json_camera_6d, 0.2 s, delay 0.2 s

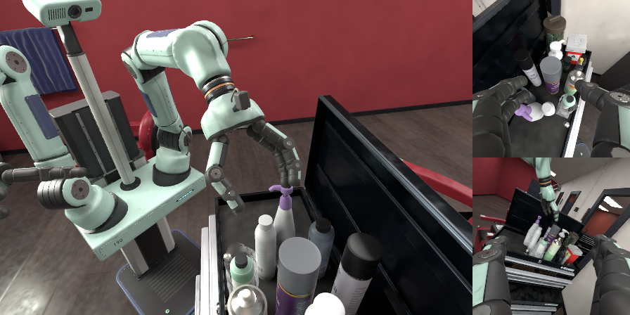R -370 53 478, 100 6 -8, -9 21 -97, 152, tips 0 -92 177, 15 90 178, -15 90 178. L 48 55 440, 41 91 -8, -86 35 -37, 88, tips 0 56 176, 15 -54 178, -15 -54 178. Camera 1682, -7 -81 -58
{"right": {"position": [-0.370, 0.053, 0.478], "rotation": [0.039, -0.977, -0.210, -0.088, 0.206, -0.975], "gripper": 0.152, "thumb": [0.000, -0.092, 0.177], "index": [0.015, 0.090, 0.178], "middle": [-0.015, 0.090, 0.178]}, "left": {"position": [0.048, 0.055, 0.440], "rotation": [0.311, -0.217, -0.925, -0.859, 0.351, -0.371], "gripper": 0.088, "thumb": [0.000, 0.056, 0.176], "index": [0.015, -0.054, 0.178], "middle": [-0.015, -0.054, 0.178]}}

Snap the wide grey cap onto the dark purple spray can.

{"done": true}
